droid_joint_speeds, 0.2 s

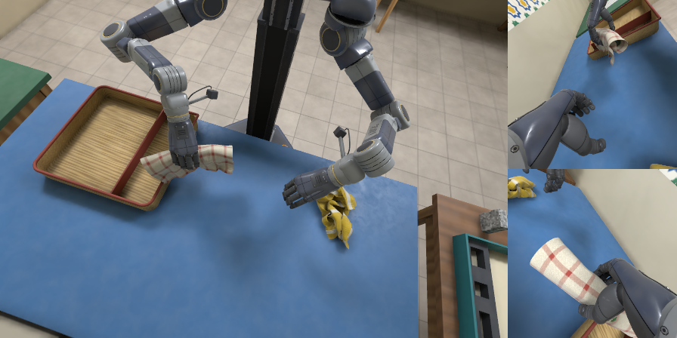R joints 49 70 -83 107 57 -68 25, 495 -111 135, 0 0 -100, 85 52 0, 43, tips 18 14 125, 20 73 125, 3 71 126, -12 70 122, -28 67 110. L joints 57 64 -64 87 85 -84 -40, 507 235 152, -1 0 -100, -48 88 0, 60, tips 14 -9 125, 21 -84 125, 4 -84 126, -13 -85 122, -27 -87 109. Torso joints 540. Base. Camera 814 121 817, -45 -5 -89, -29 95 9

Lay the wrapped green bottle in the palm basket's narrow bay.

[0.50, -0.01, 0.04, -0.10, 0.78, 0.20, -1.32, 0.70, 0.000, 0.000, 0.000, 0.000, 0.000, 0.000, 0.000, 0.000, 0.000, 0.000, 0.000, 0.000, 0.000, 0.000, 0.000, 0.00, 0.00, 0.00, 0.00, 0.00, 0.00, 0.00, 0.38, 0.000, 0.000, 0.000, 0.000, 0.000, 0.000, 0.000, 0.000, 0.000, 0.000, 0.000, 0.000, 0.000, 0.000, 0.000, -0.001, 0.000, 0.000, 0.00]
